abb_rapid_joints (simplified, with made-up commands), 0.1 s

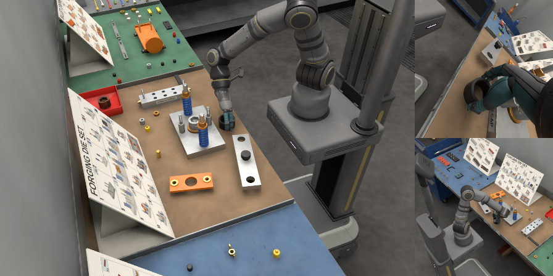R joints -31 19 -60 126 57 71 -138, 362 -27 23, 0 1 -100, 24 97 1, 63, tips 13 3 105, 20 78 106, 6 78 106. Torso joints 520. Base. Camera 692 847 825, -20 -70 -69, -94 33 -5
MoveAbsJ [-30.9,19.4,-59.9,126.1,57.0,70.9,-138.3], v10, fine, tool0;
g_MoveTo 63.3;
Set_thumb [12.7,2.6,104.8];
Set_index [20.2,78.5,105.8];
Set_middle [5.7,78.5,105.6];
Set_torso [519.6];
Set_base [0.0,0.0,0.0];

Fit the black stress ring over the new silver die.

MoveAbsJ [-30.9,19.4,-59.9,126.1,57.0,70.8,-138.3], v10, fine, tool0;
g_MoveTo 57.5;
Set_thumb [12.7,5.6,104.8];
Set_index [20.2,75.5,105.8];
Set_middle [5.7,73.5,105.6];
Set_base [0.0,0.1,0.0];
